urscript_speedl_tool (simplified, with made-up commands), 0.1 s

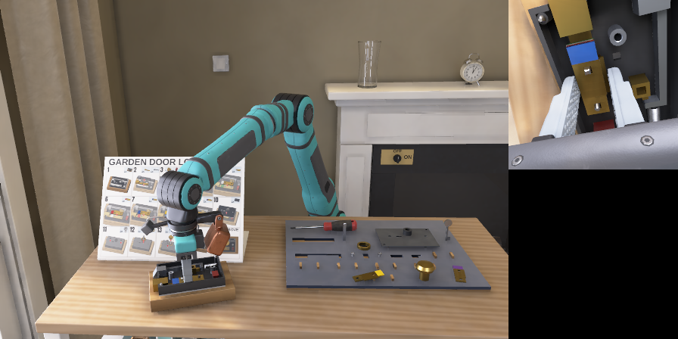R -181 619 1002, 0 100 0, -22 0 98, 30. Camera 681, -1 33 94, 100 3 0

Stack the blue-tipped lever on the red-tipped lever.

speedl(in_tool([-0.002, -0.005, -0.077, 0.00, 0.00, 0.00]), a=5)
rq_move(164)
